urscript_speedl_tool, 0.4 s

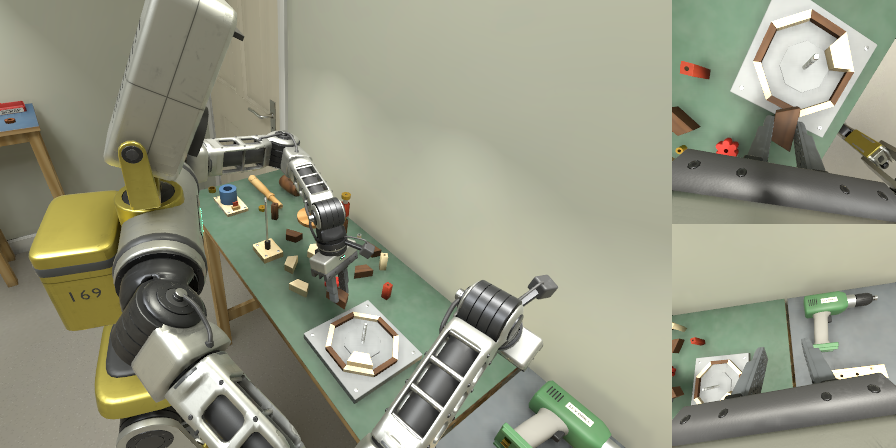R 305 515 402, 46 79 40, 66 -1 -75, 46. L 52 676 652, 18 97 -15, -63 0 -77, 27. Base. Camera 780, 4 59 81, 100 -7 0

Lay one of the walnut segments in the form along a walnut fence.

speedl(in_tool([0.000, 0.000, 0.000, 0.00, 0.00, 0.00]), a=5) # right
rq_move(148) # right
speedl(in_tool([0.142, 0.142, 0.091, -0.13, 0.01, 0.53]), a=5) # left
rq_move(221) # left
set_base([0.000, 0.000, 0.000])
